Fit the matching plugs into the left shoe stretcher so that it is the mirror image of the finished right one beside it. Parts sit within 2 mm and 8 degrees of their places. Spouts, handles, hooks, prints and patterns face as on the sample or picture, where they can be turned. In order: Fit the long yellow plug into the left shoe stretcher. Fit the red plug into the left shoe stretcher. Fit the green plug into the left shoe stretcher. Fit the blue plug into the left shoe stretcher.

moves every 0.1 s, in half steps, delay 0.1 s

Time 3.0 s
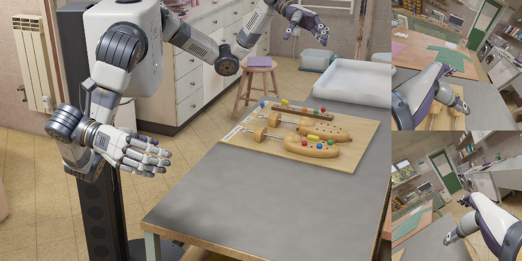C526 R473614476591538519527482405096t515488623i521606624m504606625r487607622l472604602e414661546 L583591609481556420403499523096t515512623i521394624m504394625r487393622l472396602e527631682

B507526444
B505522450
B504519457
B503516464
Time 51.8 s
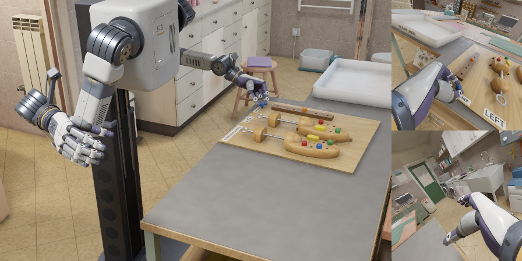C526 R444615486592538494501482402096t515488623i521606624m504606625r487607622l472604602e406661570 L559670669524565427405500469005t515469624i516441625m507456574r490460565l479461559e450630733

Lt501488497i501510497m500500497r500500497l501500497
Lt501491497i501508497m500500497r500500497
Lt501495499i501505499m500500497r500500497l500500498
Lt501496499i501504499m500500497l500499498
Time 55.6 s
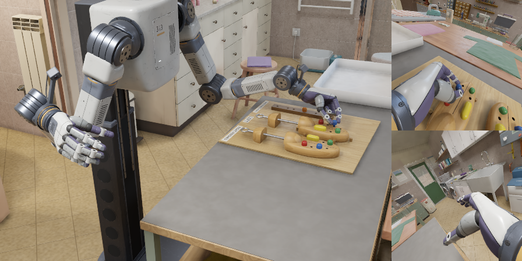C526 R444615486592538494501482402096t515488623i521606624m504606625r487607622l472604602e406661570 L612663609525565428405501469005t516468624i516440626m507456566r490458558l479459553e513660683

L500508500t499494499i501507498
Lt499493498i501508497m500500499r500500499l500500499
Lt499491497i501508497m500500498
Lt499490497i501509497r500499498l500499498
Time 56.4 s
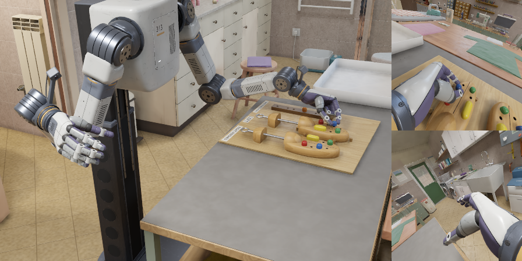C526 R444615486592538494501482402096t515488623i521606624m504606625r487607622l472604602e406661570 L612664609525565428405501469005t516468624i516441625m507455563r490457556l478458551e512660683

L500490500t500503500i500497500
L500482500t500503500
L501478498t500502500
L501480498i500497500m500501503r500501504l501501502
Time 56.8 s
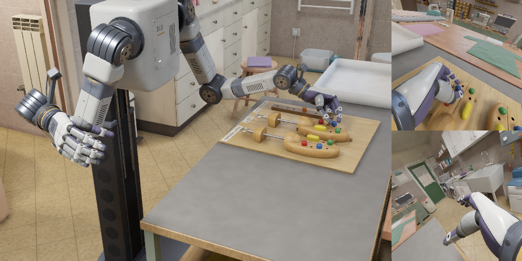C526 R444615486592538494501482402096t515488623i521606624m504606625r487607622l472604602e406661570 L612662609525565428405501468009t516471624i516438625m507455564r490458558l478459552e513660683

Li499497500m500502504l501502503
Lt499501500m500502505l501501505
Lm499502504r500500502
L500500500m499500502r500500502l500500503
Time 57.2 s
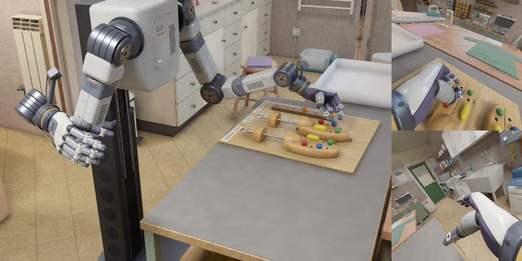C526 R444615486592538494501482402096t515488623i521606624m504606625r487607622l472604602e406661570 L612660609525565428405501468010t515471624i515435625m507458569r490459562l479461556e514660683

Lt500496500i501505500m499498504r500501504l500500503
Lm500498504
Li501506500
Lt500497500i500505500
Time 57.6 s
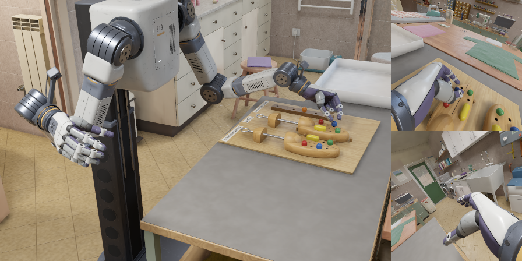C526 R444615486592538494501482402096t515488623i521606624m504606625r487607622l472604602e406661570 L612660609525565429405501468006t515468624i516439626m506457574r490460566l479461560e514659683

Lt499497500i500505500
Lt500497500i501506500
Lt500497501i501506500
Lt500497500i501505499
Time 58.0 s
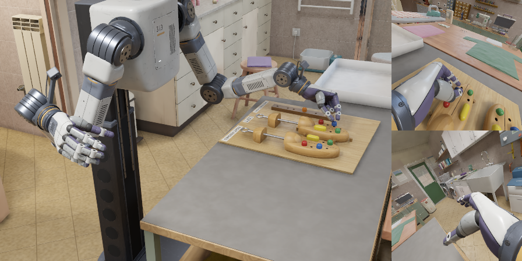C526 R444615486592538494501482402096t515488623i521606624m504606625r487607622l472604602e406661570 L612660609525565428405501468000t515465624i516445626m506456574r490460566l479461560e514659683

Lt500495500i500503499
Lt500495500
Lt500495500
Lt500496499i500503499
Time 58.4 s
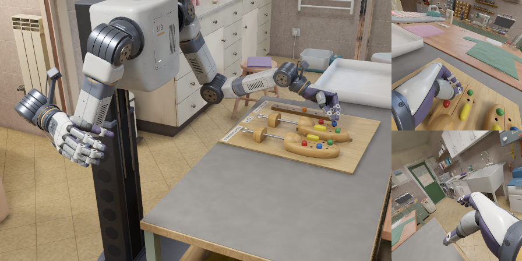C526 R444615486592538494501482402096t515488623i521606624m504606625r487607622l472604602e406661570 L612660609525565428405501468000t515461625i517448625m506456574r490460566l479461560e514659683

L500502500t501494498i501507498m500500497r500500497l500500497
L500512500t501496498i501506498l501500497
L500524500m500500497r500500497
L499532502m500500497r500499498l500499498
L498538504t500490497i502510497
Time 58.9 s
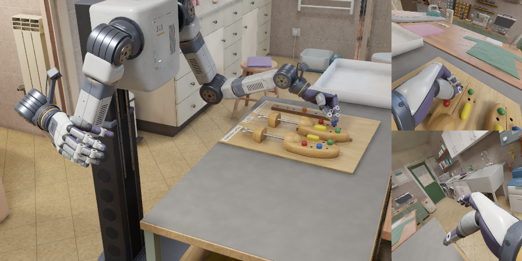C526 R444615486592538494501482402096t515488623i521606624m504606625r487607622l472604602e406661570 L612662609525565428405501469000t516460624i517449625m506456571r490460563l479461557e513660683

L498546504t502477491i504522490m500500498r499499498
L498554504t502467483i506533481m500500497r499499498l500500498
L497564503t502466482i506533480m500500497r500500497l500499498
L497570503505500509500m500500497r500499497l501499498
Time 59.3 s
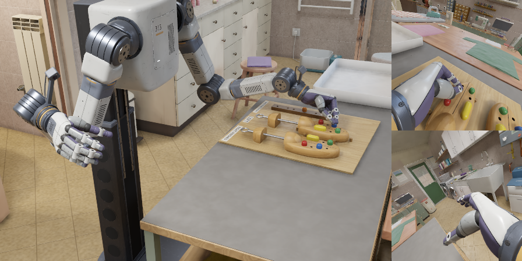C526 R443615486592538494501482402096t515488623i521606624m504606625r487607622l472604602e406661570 L612663609527563427405504469000t519459624i518450625m506456568r490459560l478460555e512660683

L498572504m500500497l501499498
Lr500499498l500499498
Lm500499498r500499498l500500498
hold
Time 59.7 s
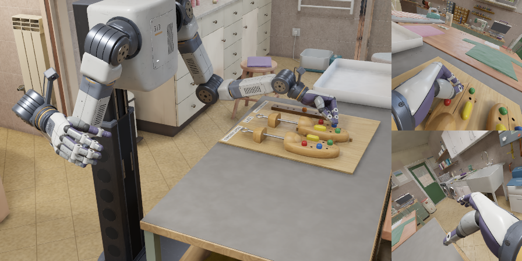C526 R443615486593537494501482402096t515488623i521606624m504606625r487607622l472604602e406661570 L612664609528561426405505469000t519459624i518450625m506456564r490458557l478458552e511661683

L499568502t500468483i505533480
L499552502t499479490i503521489m500500502r500500502l500501501e500500504
L500528500t496503498i499497498m500501507r500501504l500501503
L502492501t496520501i498481501m500500508r500501506l501503506
L501456509t496521501i497478500m500500506r500501504l501502506
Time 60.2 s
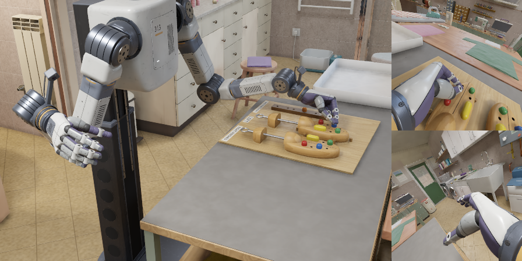C526 R443615486592538494501482402096t515488623i521606624m504606625r487607622l472604602e406661570 L612664609526563427405503469000t519459623i518449625m506456566r490458558l478459553e512660684

L495432543505500504500t497519501i497476500m500500505
L485430576507500503500t499506500i499492500m500501503r500500502l500500503
L483448588509502504500i499500500
L488456582507502503500t500498500r500500502e506474570
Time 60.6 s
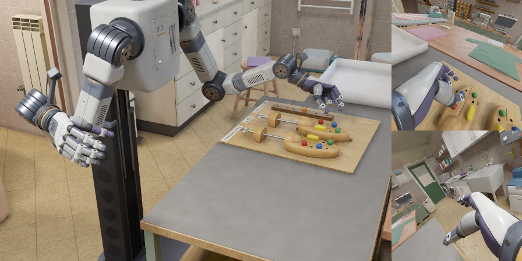C526 R444615486592538494501482402096t515488623i521606624m504606625r487607622l472604602e406661569 L610653617524567430405501468025t515480624i515425625m506456574r490459563l479461559e515658689

L493470562506500502500i500502500r500500502e503478555
L495480543504500502500
L494488524r500501501
L496492514
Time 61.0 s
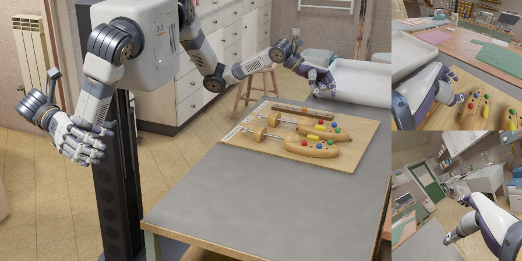C526 R445614486592538494501482402096t515488623i521606624m504606625r487607622l472604602e406661570 L609646631523570433405500469022t515479624i515427625m506457574r490459565l479461560e516654700

hold
hold
hold
hold
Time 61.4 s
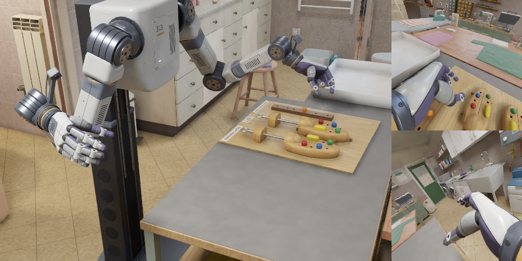C526 R444614486592538494501482402096t515488623i521606624m504606625r487607622l472604602e406661570 L608645633522571433405500469022t515479624i515427625m506457574r490460566l479461560e516653702

L500500500
hold
hold
hold
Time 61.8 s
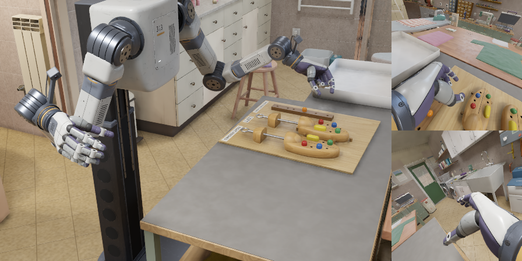C526 R444615486592538494501482402096t515488623i521606624m504606625r487607622l472604602e406661570 L608645633522571433405500469022t515479624i515427625m506457574r490460566l479461560e516653702

hold
hold
hold
hold
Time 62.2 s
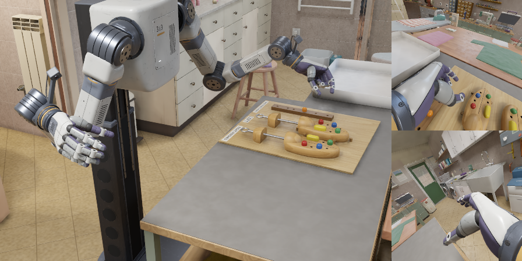C526 R444615486592538494501482402096t515488623i521606624m504606625r487607622l472604602e406661570 L608645633522571433405500469022t515479624i515427625m506457574r490460566l479461560e516653702

done
